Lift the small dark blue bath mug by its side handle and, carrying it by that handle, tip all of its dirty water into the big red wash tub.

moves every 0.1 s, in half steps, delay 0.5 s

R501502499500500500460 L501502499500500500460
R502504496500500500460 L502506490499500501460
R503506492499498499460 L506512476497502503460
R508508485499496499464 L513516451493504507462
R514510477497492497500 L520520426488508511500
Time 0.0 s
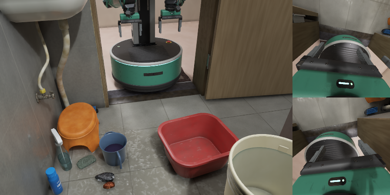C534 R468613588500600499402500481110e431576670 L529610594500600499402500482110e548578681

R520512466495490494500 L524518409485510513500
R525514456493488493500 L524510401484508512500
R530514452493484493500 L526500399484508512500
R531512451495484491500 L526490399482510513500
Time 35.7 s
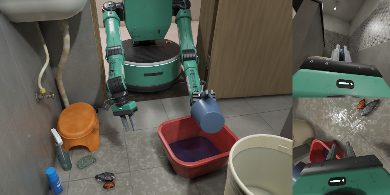C534 R475673442527590466417540539032e449629552 L563634461501426433400500498011e561651586

hold
hold
hold
hold
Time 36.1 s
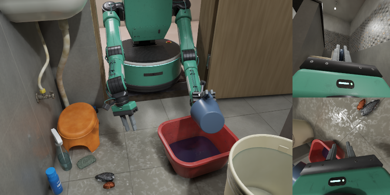C534 R475673442527590466417540539032e449629552 L563634461501426433400500498011e561651586

hold
hold
hold
hold
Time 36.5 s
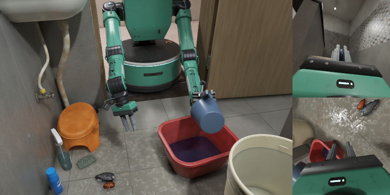C534 R475673442527590466417540539032e449629552 L563634461501426433400500498011e561651586

hold
hold
hold
hold
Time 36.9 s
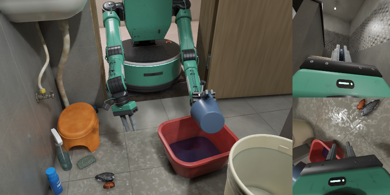C534 R475673442527590466417540539032e449629552 L563634461501426433400500498011e561651586

hold
hold
L502510487506500500500
L503518476514500501500
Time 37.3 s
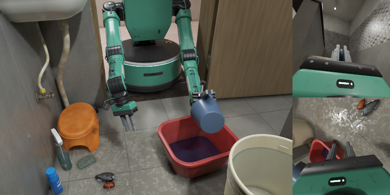C534 R475673442527590466417540539032e449629552 L563634461501426433400500498011e561651586

L504526462523500501500
L506534449531500502500
L509536444537502502500
L512534444538502501500
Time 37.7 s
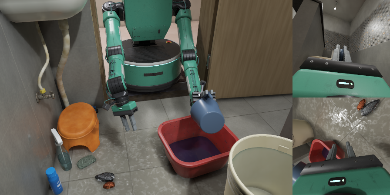C534 R475673442527590466417540539032e449629552 L563634461501426433400500498011e561651586

L513530445538500501500
L513526448538500501500
L514520453538500501500
L514514455538500501500
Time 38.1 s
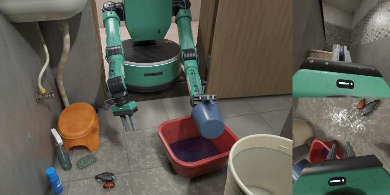C534 R475673442527590466417540539032e449629552 L564639452502440420400500498011e561649585

L511514458538502504500
L505510461537506502500
L495512467538508501500
L483512475537508499500
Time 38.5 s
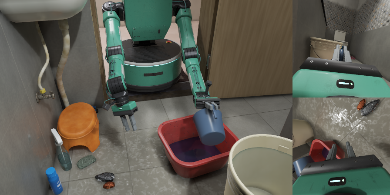C534 R475673442527590466417540539032e449629552 L567644441502466406400500498011e563645583

L470514484537510499500
L455518495536514498500
L444524507536516498500e544470495
L432528517536518498500e531482499
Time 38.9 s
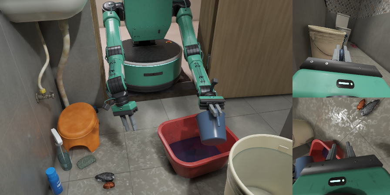C534 R475673442527590466417540539032e449629552 L568646433499493400400500501011e567637578

L420528528534520496500e523492501
L416528535533520495500e515496502
L413532543532520493500
L412534549532520493500
